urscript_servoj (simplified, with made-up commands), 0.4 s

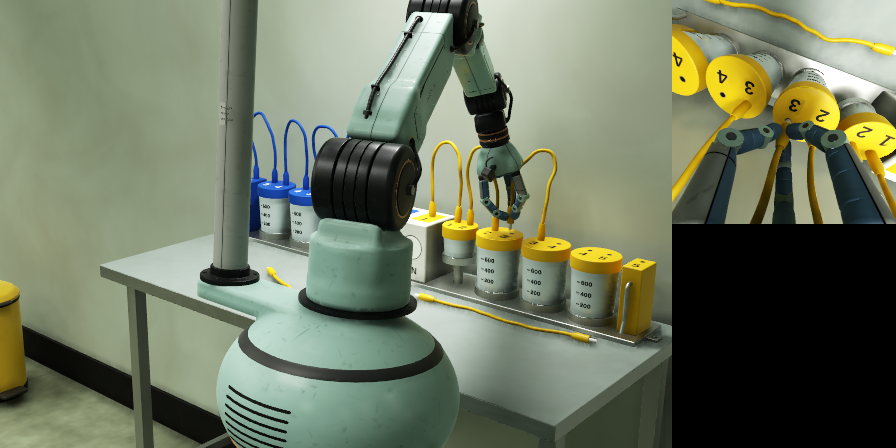R joints -19 48 71 -18 51 -50, 638 159 186, 20 -16 -97, 21 97 -12, 8, tips 0 -11 144, 9 6 145, -12 7 145. Torso joints 315. Base. Camera -970 -802 676, 72 64 -27, 67 -75 0
servoj([-0.3244, 0.8326, 1.2312, -0.3169, 0.8849, -0.8649])
rq_move(241)
set_thumb([0.000, -0.011, 0.144])
set_index([0.009, 0.006, 0.145])
set_middle([-0.012, 0.007, 0.145])
set_torso([0.315])
set_base([0.000, 0.000, 0.0000])

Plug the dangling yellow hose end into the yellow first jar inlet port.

servoj([-0.3191, 0.8735, 1.1841, -0.3115, 0.8898, -0.8748])
rq_move(179)
set_thumb([0.000, 0.022, 0.118])
set_index([-0.029, -0.017, 0.103])
set_middle([0.027, -0.019, 0.102])
